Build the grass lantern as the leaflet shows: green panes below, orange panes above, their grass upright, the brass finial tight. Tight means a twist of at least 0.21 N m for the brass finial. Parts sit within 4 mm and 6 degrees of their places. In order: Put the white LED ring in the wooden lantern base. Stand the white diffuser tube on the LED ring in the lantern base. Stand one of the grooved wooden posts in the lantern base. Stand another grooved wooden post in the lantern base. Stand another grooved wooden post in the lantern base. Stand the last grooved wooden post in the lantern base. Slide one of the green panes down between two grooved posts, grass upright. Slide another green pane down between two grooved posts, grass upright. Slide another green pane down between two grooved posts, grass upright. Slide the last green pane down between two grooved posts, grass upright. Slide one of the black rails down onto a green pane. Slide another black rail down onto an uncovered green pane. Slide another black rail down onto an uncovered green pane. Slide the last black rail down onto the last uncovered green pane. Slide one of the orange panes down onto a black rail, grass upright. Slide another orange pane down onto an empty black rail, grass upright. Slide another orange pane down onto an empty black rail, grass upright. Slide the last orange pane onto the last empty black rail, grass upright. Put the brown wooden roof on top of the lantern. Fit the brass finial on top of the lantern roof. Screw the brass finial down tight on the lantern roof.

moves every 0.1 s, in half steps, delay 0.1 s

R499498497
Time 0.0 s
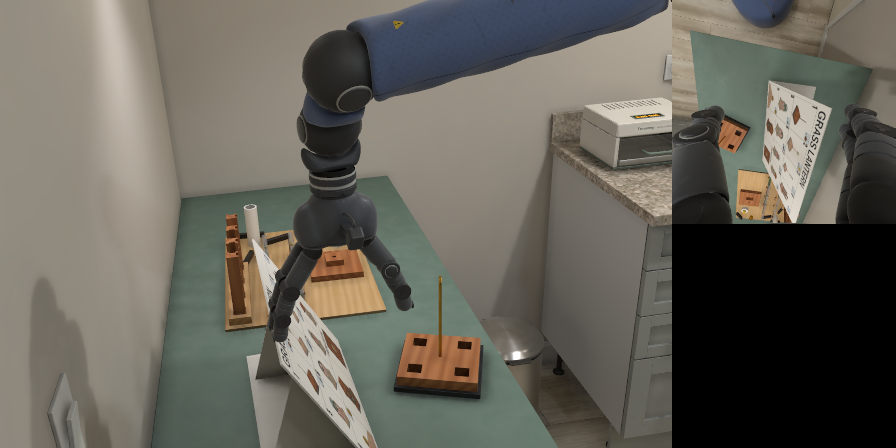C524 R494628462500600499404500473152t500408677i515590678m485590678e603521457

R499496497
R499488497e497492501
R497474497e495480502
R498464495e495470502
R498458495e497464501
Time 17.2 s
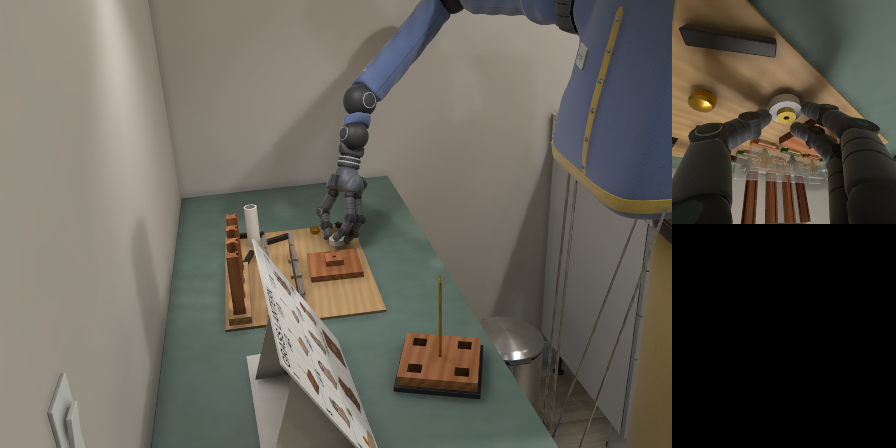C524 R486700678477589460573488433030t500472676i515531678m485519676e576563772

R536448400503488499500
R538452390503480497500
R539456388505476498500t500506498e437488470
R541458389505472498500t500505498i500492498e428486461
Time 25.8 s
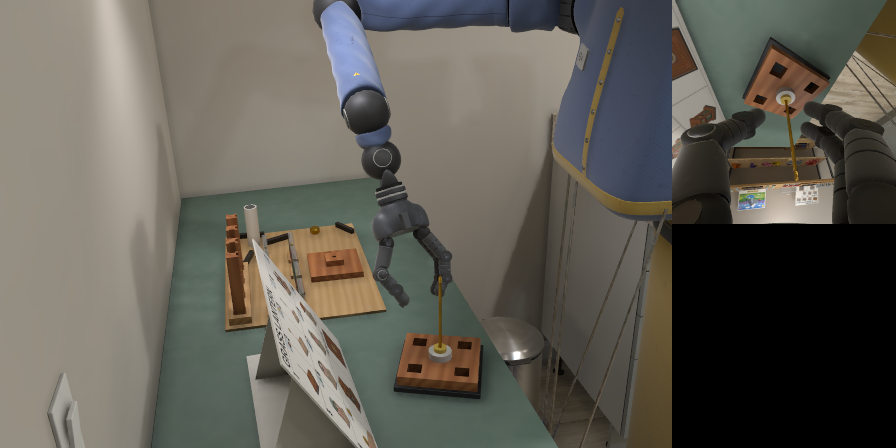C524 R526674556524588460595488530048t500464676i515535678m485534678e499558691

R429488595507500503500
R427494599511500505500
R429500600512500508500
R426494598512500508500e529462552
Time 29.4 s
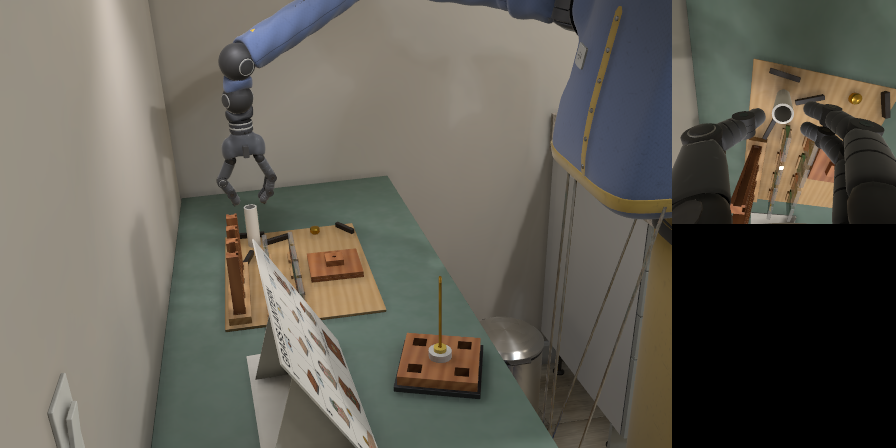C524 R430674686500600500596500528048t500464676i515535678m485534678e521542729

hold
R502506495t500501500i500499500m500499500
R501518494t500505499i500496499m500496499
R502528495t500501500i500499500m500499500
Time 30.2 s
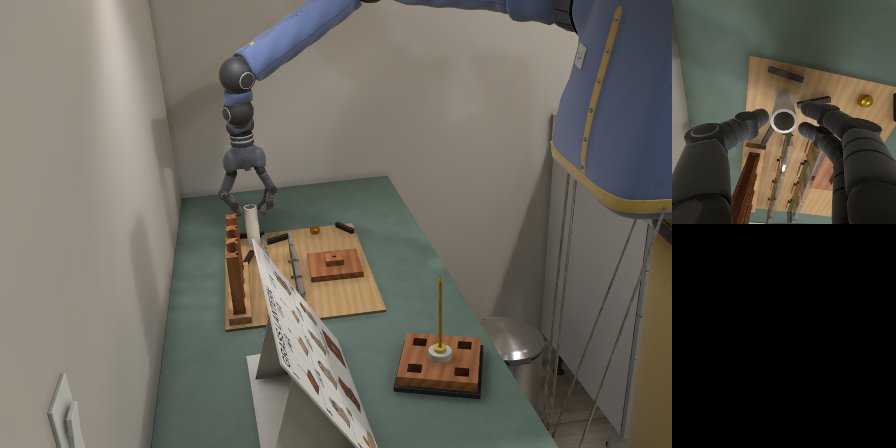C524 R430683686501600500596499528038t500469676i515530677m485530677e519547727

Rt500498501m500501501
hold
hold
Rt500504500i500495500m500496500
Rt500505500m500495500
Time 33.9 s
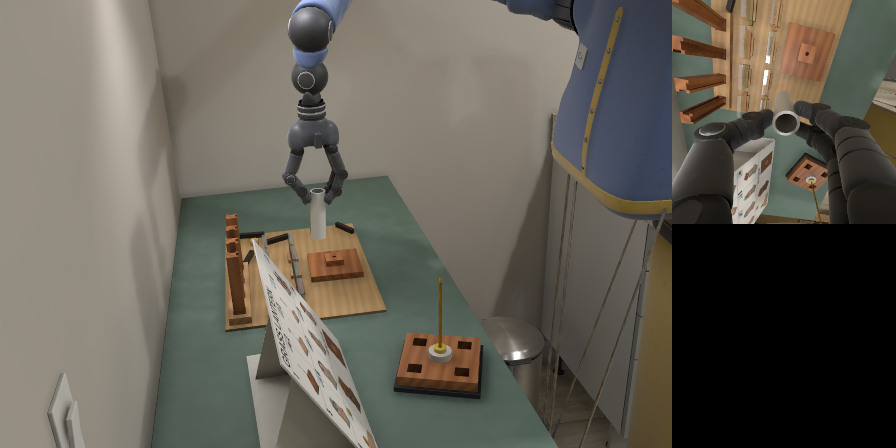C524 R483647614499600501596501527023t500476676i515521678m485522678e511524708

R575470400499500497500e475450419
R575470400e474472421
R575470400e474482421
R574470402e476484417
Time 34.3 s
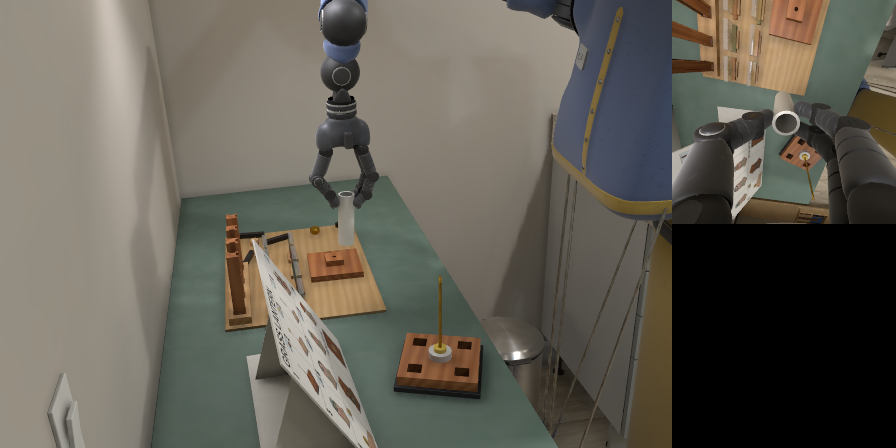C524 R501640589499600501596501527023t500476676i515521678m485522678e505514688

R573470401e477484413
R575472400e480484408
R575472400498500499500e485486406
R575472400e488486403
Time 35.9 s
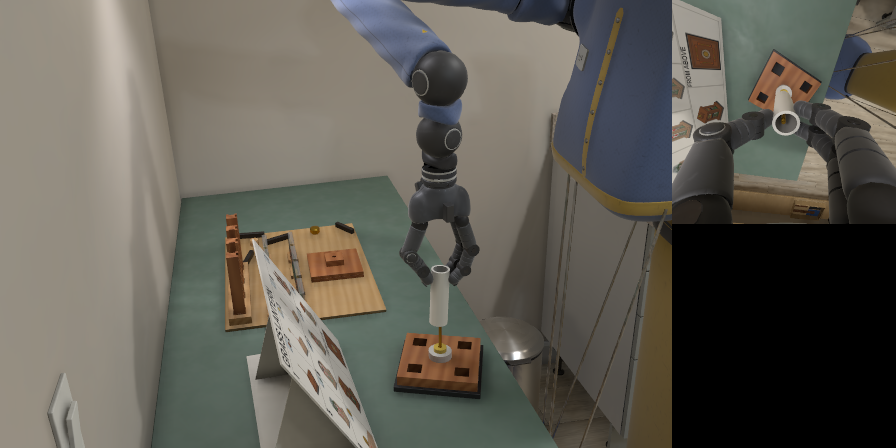C524 R537663539500600500596499527023t500476676i515521678m485522678e493533625

R503532499
R502514501
hold
hold
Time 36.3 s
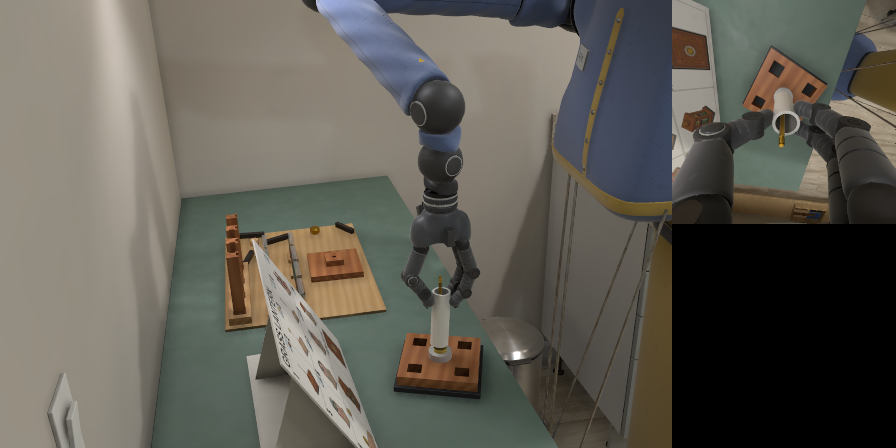C524 R537670540500600500596500527023t500476676i515521678m485522678e493537625

hold
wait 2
R503500499
hold
hold
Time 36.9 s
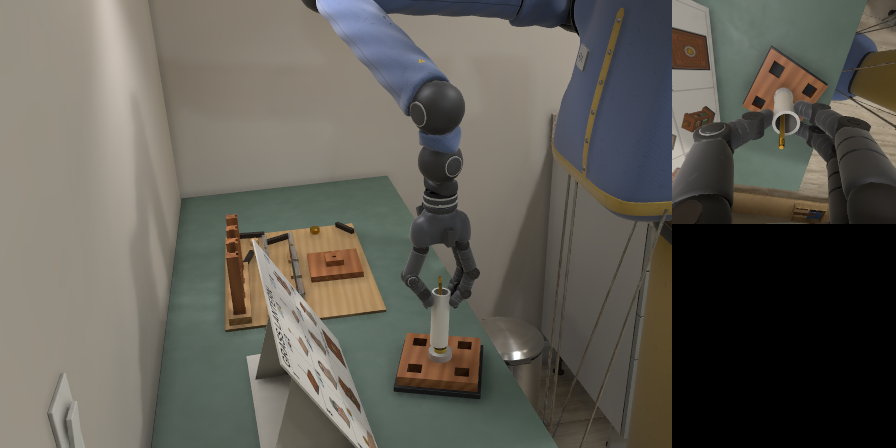C524 R537671540500600500596500527023t500476676i515521678m485522678e493537625

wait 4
R503498497
R505500494
R505500494
R504500495
hold
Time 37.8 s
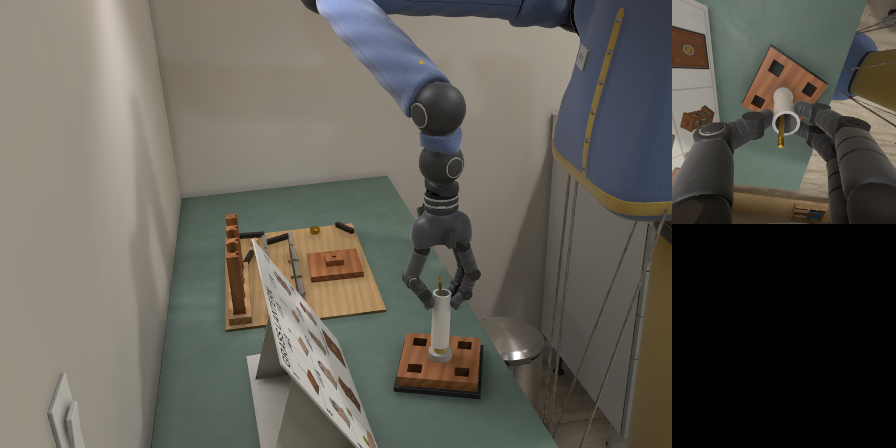C524 R538671539500600500596500527023t500476676i515521678m485522678e493538624

R503502499
R503504499
R502506496t500513496i500487495m500489496
R502508496
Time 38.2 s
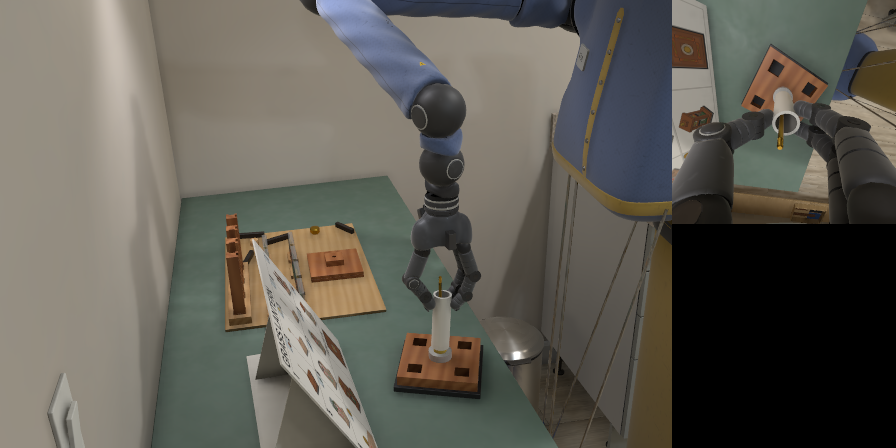C524 R538672539500600500596500527023t500476676i515521678m485522678e493539624

R503508499
R503508499
R501506498
R501504498
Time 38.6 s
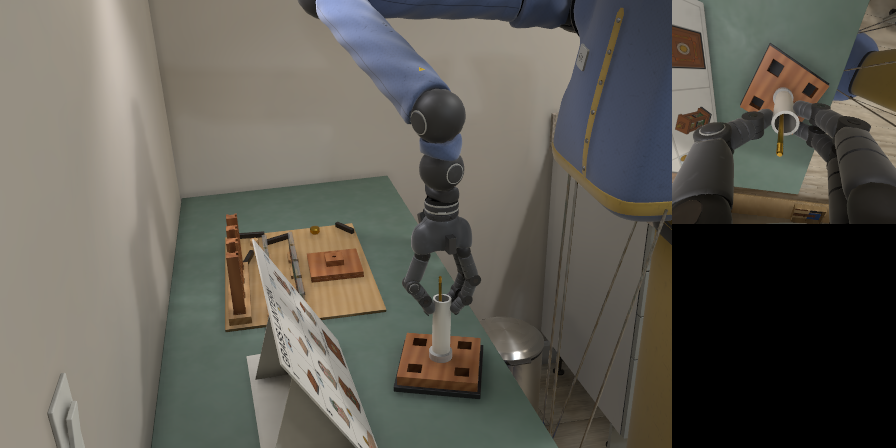C524 R538674539500600500596500527023t500476676i515521678m485521677e493540624

R503498499
hold
Rt500515495i500489496
hold
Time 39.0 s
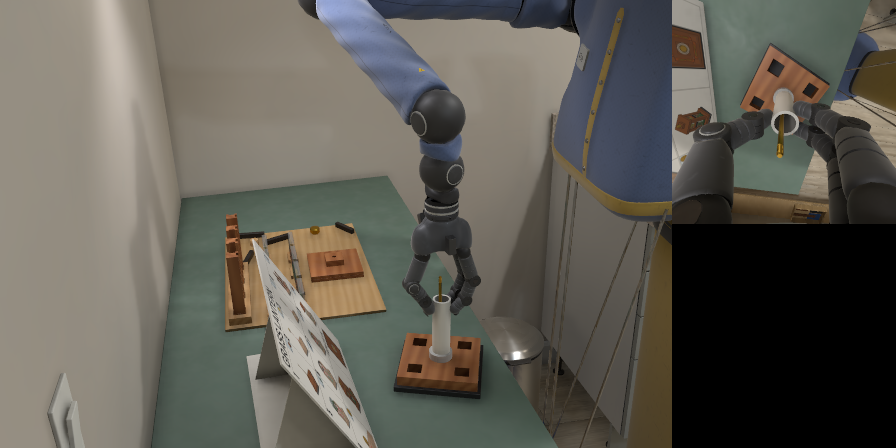C524 R538674539500600500596500527023t500476676i515521678m485521677e493540624

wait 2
Rt500507498i500494499m500495499
Rt500499500i500499500m500499500
Rt500498500i500501500m500501500
Rt500497500i500503500m500503500
Rt500497500i500504500m500504500
Rt500493500i500509500m500508500
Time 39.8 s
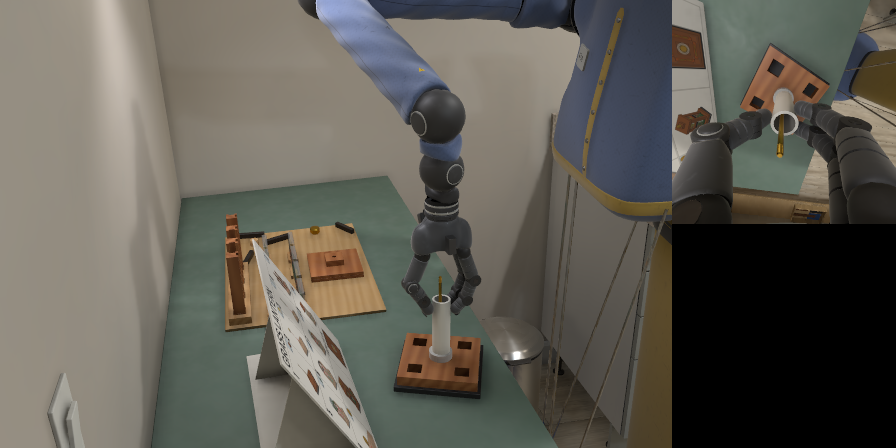C524 R538674539500600500596500527029t500472677i515523678m485524678e493540624

Rt500494500i500508500m500507500
Rt500497500
Rm500503500
hold
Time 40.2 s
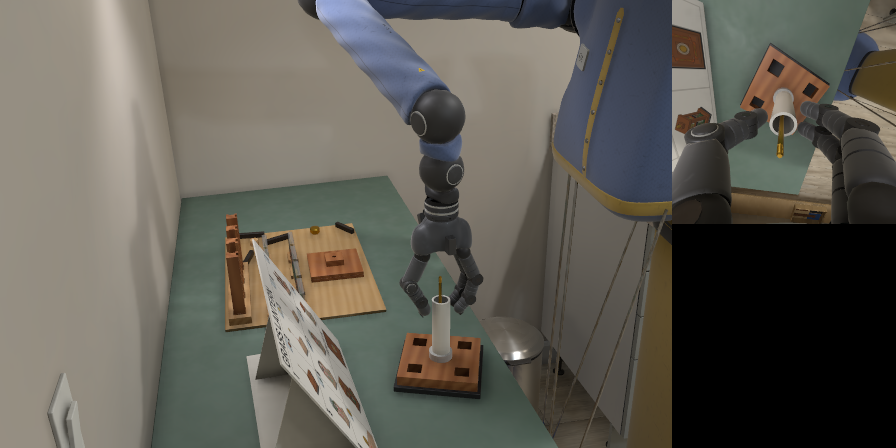C524 R538674539500600500596500527042t500467677i515531678m485531678e493540624

hold
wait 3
R503488497
R503472497
R501448498
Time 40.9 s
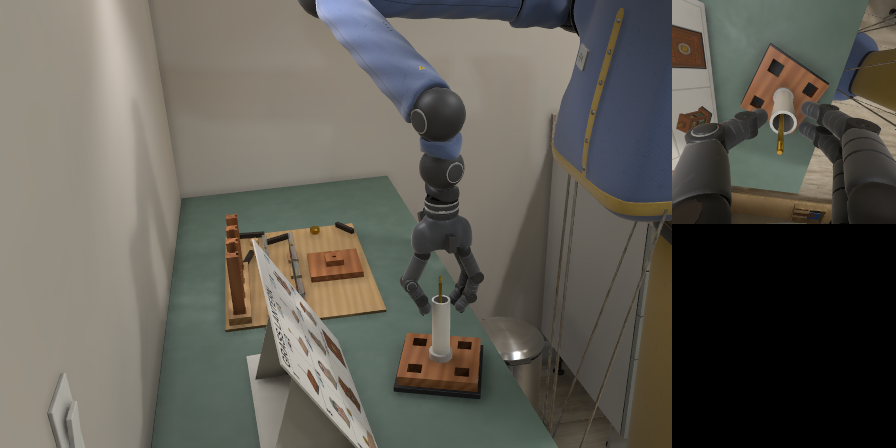C524 R538671539500600500596500527042t500467677i515531678m485532678e493538624

R503420499
R503412499
R500426500e510444517
R484450512503502499500
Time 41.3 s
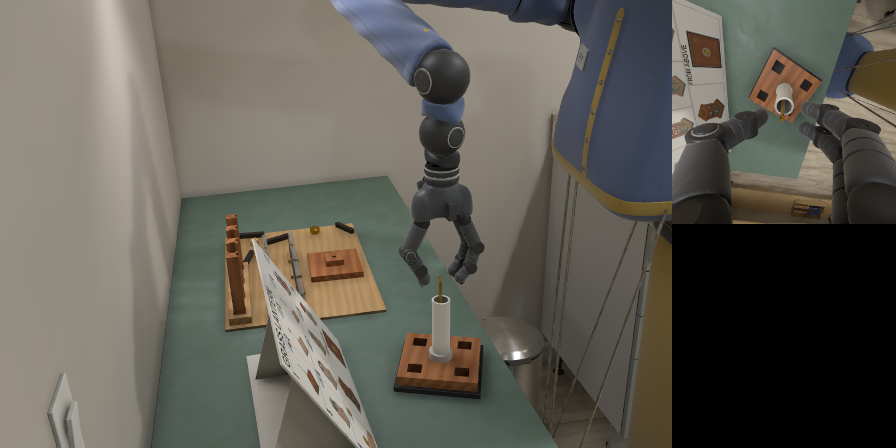C524 R537654539500600499596501527042t500467677i515531678m485532678e495525628

R458472531503506499500
R434488550500518500500
R422496562500540500500
R424500563500554500500
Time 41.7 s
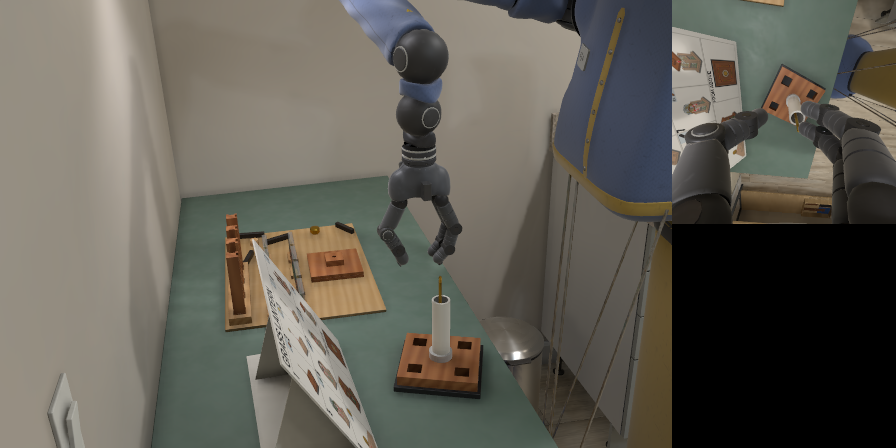C524 R524650550500600500599500511042t500467677i515531678m485532678e494523645

R434500554500560500500e501510581
R442502546500564500500e503510567
R444502543502564501500
R441502544502564501500
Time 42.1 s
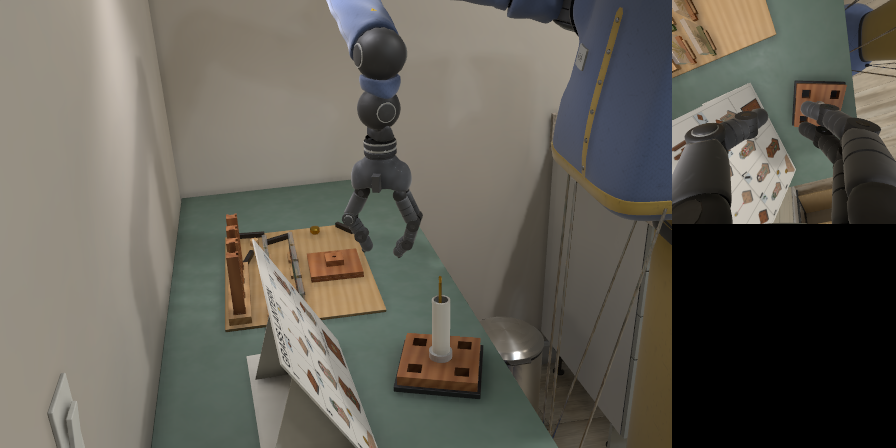C524 R509651562500600500593500463042t500467677i515531678m485532678e495526661

R439502547500564500500
R441502548499564502500
R441504548501564503500e511492544
R442504546502564501500e514472532
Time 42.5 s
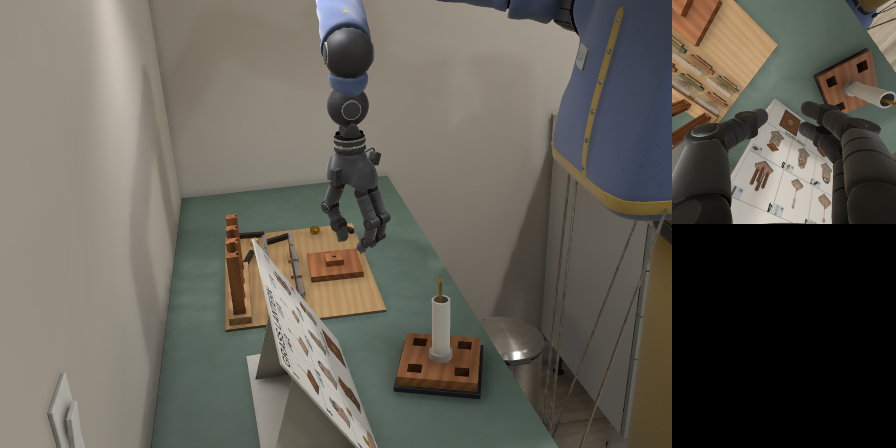C524 R496652573500600500564500423042t500467677i515531678m485532678e497528673

R441500544500564500500e513490541
R443502545500562500500e509512548
R442504546499562502500e508520545
R441504548501564503500
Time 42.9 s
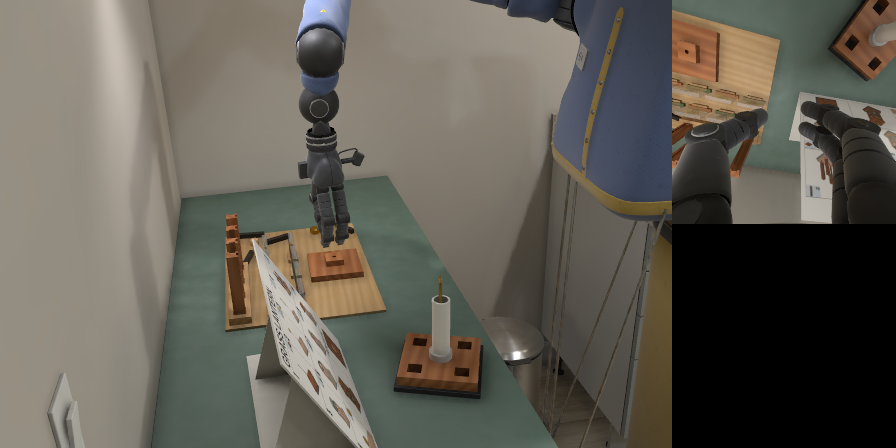C524 R482653584500600500519500402042t500467677i515531678m485532678e499528683

R441502548502564501500
R440502546500564500500
R441502544499564502500e509520535
R442502546501562503500e508516527
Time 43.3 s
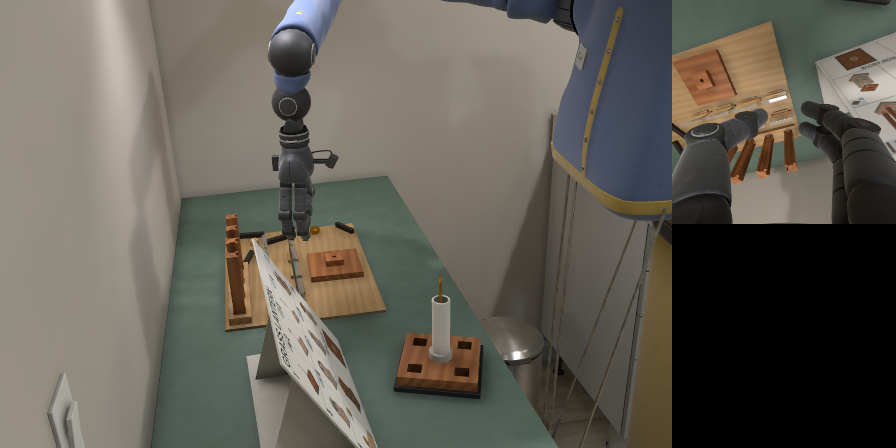C524 R468655595500600500469500405042t500467677i515531678m485532678e501532691

R442502546502562501500e507498518
R442502546500564500500e507490514
R441502544499564502500e506500516
R440502546501562503500
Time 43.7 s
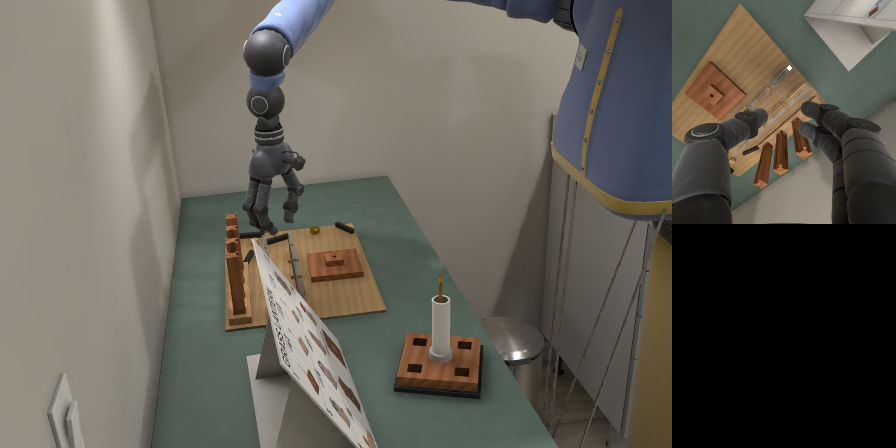C524 R453656607500600500423500436042t500467677i515531678m485532678e503531695

R441502548501562503500
R438504551499562502500
R428506558500560500500e499528508
R426510559502548501500e497520501
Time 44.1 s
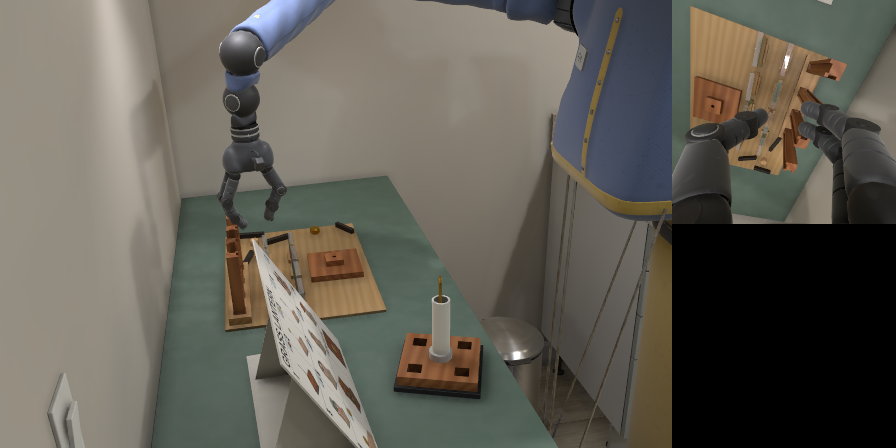C524 R439657618501600499404501473042t500467677i515531678m485532678e503537698

R432512555501528503500e495518496
R449514541501512503500
R473514521
R492510508
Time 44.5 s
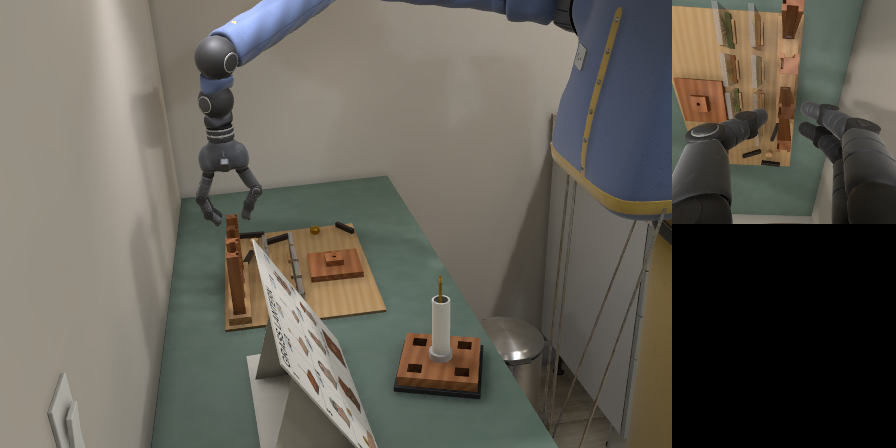C524 R427661627501600500401501486042t500467677i515531678m485532678e503540698

R500502500
hold
hold
hold
